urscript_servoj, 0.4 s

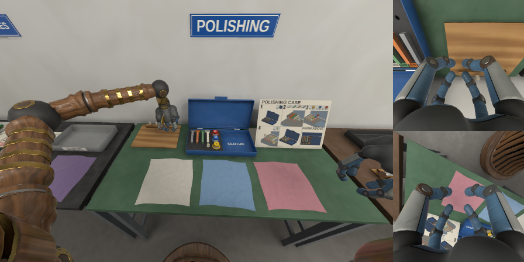R joints 107 90 -68 133 106 -106 -42, 359 -530 1079, 0 0 -100, 34 94 0, 50, tips 0 -35 179, 34 0 179, 0 34 179, -34 0 179. L joints 44 94 -92 100 84 -81 13, 755 193 961, 21 0 -98, -69 71 -15, 30, tips 0 25 179, 24 0 179, 0 -24 179, -25 0 178. Torso joints 242. Base. Camera 118 2 1494, 75 3 -66, 4 -100 0
servoj([1.8603, 1.5795, -1.1783, 2.3145, 1.8476, -1.8473, -0.7270]) # right
rq_move(190) # right
set_thumb([0.000, -0.035, 0.179]) # right
set_index([0.034, 0.000, 0.179]) # right
set_middle([0.000, 0.034, 0.179]) # right
set_ring([-0.034, 0.000, 0.179]) # right
servoj([0.7593, 1.6488, -1.5973, 1.7502, 1.4675, -1.4115, 0.2195]) # left
rq_move(216) # left
set_thumb([0.000, 0.025, 0.179]) # left
set_index([0.024, 0.000, 0.179]) # left
set_middle([0.000, -0.024, 0.179]) # left
set_ring([-0.025, 0.000, 0.178]) # left
set_torso([0.242])
set_base([0.000, 0.000, 0.0000])

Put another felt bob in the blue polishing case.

servoj([1.8612, 1.5774, -1.1819, 2.3160, 1.8436, -1.8461, -0.7276]) # right
servoj([0.7381, 1.6283, -1.6002, 1.5314, 1.4761, -1.3924, 0.0222]) # left
set_middle([0.000, -0.025, 0.179]) # left
set_torso([0.243])
set_base([0.000, 0.000, 0.0002])
